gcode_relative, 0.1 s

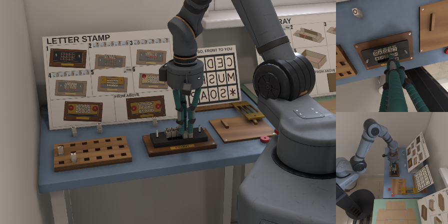R 449 -234 60, 1 -1 -100, -33 -95 1, 14. Base. Camera -56 813 658, 43 -80 -43, -89 -46 -2

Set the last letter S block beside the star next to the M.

G91 G1 X0.0 Y0.0 Z0.0 A0.0 B0.0 C0.0 S25.8
